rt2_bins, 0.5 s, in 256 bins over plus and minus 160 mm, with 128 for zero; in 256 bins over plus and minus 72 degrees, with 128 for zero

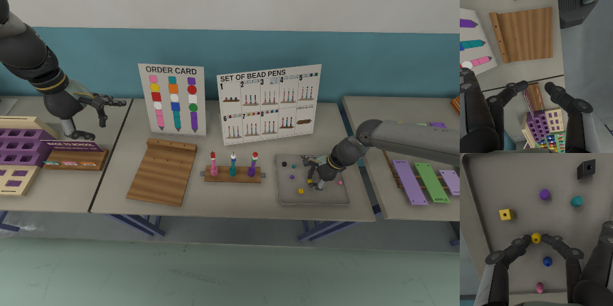R 456 -311 23, -1 17 -98, 100 0 -1, 15, tips 0 -17 145, 23 101 130, 0 16 147, -23 101 130. L 446 376 334, 0 -1 -100, -95 30 0, 27, tips 0 23 144, 23 -100 131, 0 -22 146, -23 -102 129. Base. Head 2 59. Camera 123 3 764, 52 2 -86, 4 -100 0

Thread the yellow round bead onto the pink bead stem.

0 129 130 148 128 128 128 254 128 129 128 128 127 129 128 127 129 128 126 130 128 128 128 128 128 128 200 128 128 128 128 128 128 128 128 128 128 128 128 128 128 128 128 128
